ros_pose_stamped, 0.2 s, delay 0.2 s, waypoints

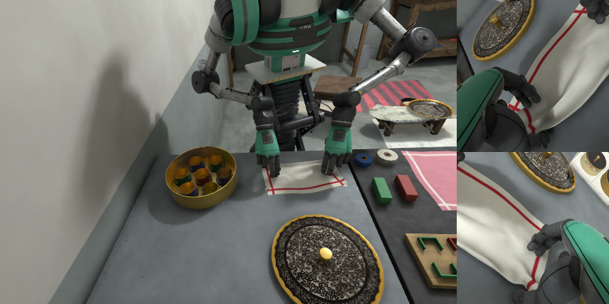R 315 -216 20, 0 -1 -100, 97 -26 0, 56, tips 15 11 125, 24 82 125, 7 82 125, -10 41 66, -22 39 59. L 385 -44 22, -1 -1 -100, -77 64 0, 40, tips 15 -19 125, 24 -74 126, 7 -74 125, -10 -40 66, -22 -39 59. Base. Camera 838 -465 586, -75 15 -64, 29 95 -12
right_pose: {position: {x: 0.3153, y: -0.2157, z: 0.0198}, orientation: {x: 0.793, y: 0.609, z: -0.003, w: 0.005}}
right_gripper: {position: 0.0561}
right_thumb: {thumb_x: 0.0149, thumb_y: 0.0109, thumb_z: 0.1246}
right_index: {index_x: 0.0236, index_y: 0.0821, index_z: 0.1252}
right_middle: {middle_x: 0.0067, middle_y: 0.0819, middle_z: 0.1255}
right_ring: {ring_x: -0.0099, ring_y: 0.0407, ring_z: 0.0659}
right_little: {little_x: -0.0215, little_y: 0.0390, little_z: 0.0592}
left_pose: {position: {x: 0.3853, y: -0.0440, z: 0.0218}, orientation: {x: 0.427, y: -0.904, z: 0.003, w: 0.004}}
left_gripper: {position: 0.0400}
left_thumb: {thumb_x: 0.0152, thumb_y: -0.0194, thumb_z: 0.1245}
left_index: {index_x: 0.0240, index_y: -0.0742, index_z: 0.1257}
left_middle: {middle_x: 0.0066, middle_y: -0.0745, middle_z: 0.1248}
left_ring: {ring_x: -0.0099, ring_y: -0.0399, ring_z: 0.0659}
left_little: {little_x: -0.0218, little_y: -0.0392, little_z: 0.0594}
base: {forward: 0.0000, left: 0.0000, turn_left: 0.000}

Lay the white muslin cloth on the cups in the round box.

right_pose: {position: {x: 0.3025, y: -0.2097, z: 0.0218}, orientation: {x: 0.790, y: 0.613, z: -0.004, w: 0.005}}
right_gripper: {position: 0.0558}
right_thumb: {thumb_x: 0.0152, thumb_y: 0.0111, thumb_z: 0.1247}
right_index: {index_x: 0.0241, index_y: 0.0820, index_z: 0.1249}
right_middle: {middle_x: 0.0067, middle_y: 0.0820, middle_z: 0.1255}
right_ring: {ring_x: -0.0099, ring_y: 0.0407, ring_z: 0.0661}
right_little: {little_x: -0.0210, little_y: 0.0397, little_z: 0.0588}
left_pose: {position: {x: 0.3725, y: -0.0380, z: 0.0238}, orientation: {x: 0.429, y: -0.903, z: 0.002, w: 0.005}}
left_gripper: {position: 0.0408}
left_thumb: {thumb_x: 0.0150, thumb_y: -0.0190, thumb_z: 0.1242}
left_index: {index_x: 0.0241, index_y: -0.0747, index_z: 0.1254}
left_middle: {middle_x: 0.0063, middle_y: -0.0749, middle_z: 0.1253}
left_ring: {ring_x: -0.0099, ring_y: -0.0409, ring_z: 0.0651}
left_little: {little_x: -0.0217, little_y: -0.0390, little_z: 0.0595}
base: {forward: 0.0004, left: -0.0005, turn_left: 0.000}
